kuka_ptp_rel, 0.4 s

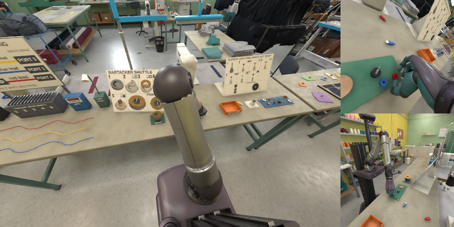R joints -24 35 -44 122 -6 2 48, 476 -156 15, 0 0 -100, 64 -77 0, 17, tips 17 25 107, 17 70 108, 6 43 74, -10 40 66, -22 39 60. Torso joints 655. Camera 17 138 675, 62 -13 -78, -21 -98 0

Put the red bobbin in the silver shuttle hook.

PTP_REL {A1 0.58, A2 1.17, A3 0.69, A4 0.06, A5 0.37, A6 -1.16, A7 0.22}
GRIP(17.3)
